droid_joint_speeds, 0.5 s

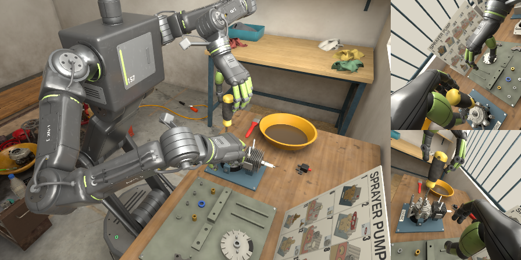R joints 44 46 -33 103 92 -69 -21, 477 -140 1013, -3 33 -95, 49 83 27, 46, tips 15 16 124, 23 77 125, 6 77 125, -10 40 66, -21 39 59. L joints 109 27 -92 118 74 -75 72, 422 -2 1102, -1 1 -100, -92 40 1, 46, tips 15 -16 124, 21 -78 125, 4 -77 125, -13 -78 121, -28 -79 109. Torso joints 451. Base. Camera 651 -596 1476, -40 70 -60, 87 48 -2

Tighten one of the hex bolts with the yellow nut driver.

[0.00, 0.00, 0.00, 0.00, 0.00, 0.00, 0.00, 0.52, 0.000, 0.000, 0.000, 0.000, 0.000, 0.000, 0.000, 0.000, 0.000, 0.000, 0.000, 0.000, 0.000, 0.000, 0.000, 0.24, -0.63, -0.23, -0.45, 0.42, -0.86, 1.75, 0.52, 0.000, 0.000, 0.000, 0.000, 0.000, 0.000, 0.000, 0.000, 0.000, 0.000, 0.000, 0.000, 0.000, 0.000, 0.000, 0.000, 0.000, 0.000, 0.000]
